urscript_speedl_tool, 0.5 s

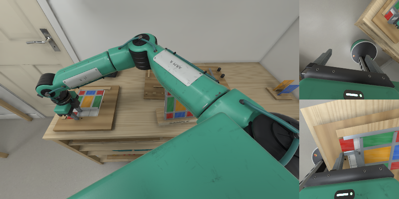R -369 513 305, 0 100 0, -3 0 100, 36. L -507 275 28, 0 100 0, 88 0 47, 110. Base. Head -28 52. Camera 549, 0 79 62, 100 0 0

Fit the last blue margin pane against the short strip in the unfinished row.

speedl(in_tool([-0.089, 0.046, -0.102, 0.00, 0.00, 0.01]), a=5) # right
rq_move(172) # right
speedl(in_tool([0.000, 0.000, 0.000, 0.00, 0.00, 0.00]), a=5) # left
rq_move(0) # left
set_base([0.000, 0.000, 0.000])
set_head([0.00, 0.00])
